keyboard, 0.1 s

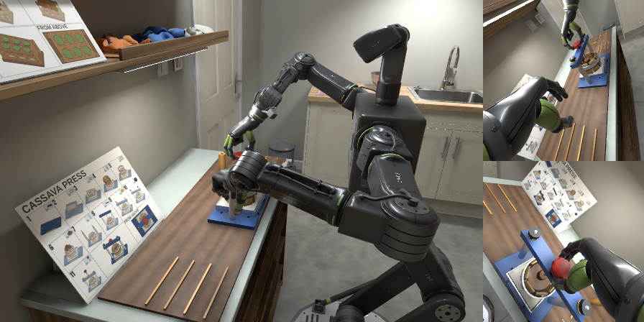R 0 473 1123, 1 100 -1, -99 1 -17, 41, tips 16 18 124, 24 74 125, 6 74 125, -10 42 56, -22 42 51. L -18 460 776, -9 97 24, 33 26 -91, 41, tips 15 -19 124, 24 -74 126, 6 -75 126, -10 -40 66, -22 -39 60. Base. Camera 699, 0 40 91, 100 0 0

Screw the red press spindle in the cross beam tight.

R> e12 x14 L> x1
